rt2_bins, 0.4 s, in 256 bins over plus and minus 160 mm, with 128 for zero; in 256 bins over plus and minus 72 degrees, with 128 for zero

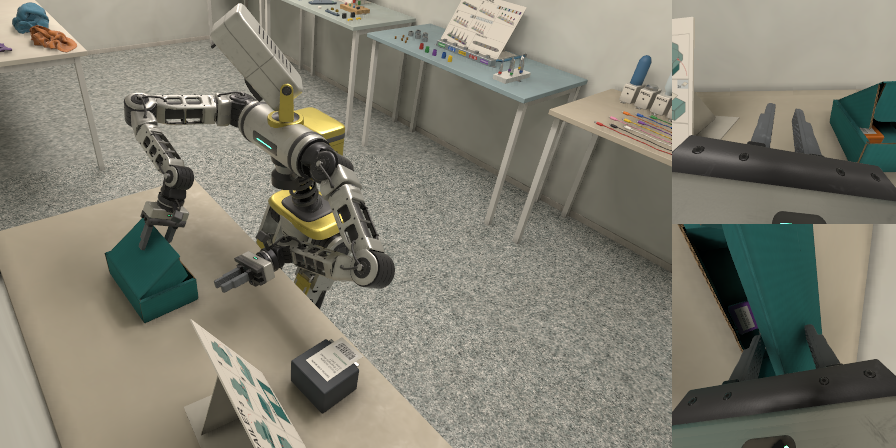R 453 -36 128, 46 0 -89, 89 -1 46, 55. L 389 223 140, 100 4 -6, 2 -96 -28, 24. Base. Camera 829 1091 1030, -55 -59 -58, -76 64 7

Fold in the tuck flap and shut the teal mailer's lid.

0 120 128 115 128 128 128 130 110 206 132 164 139 128 188 128 128 128
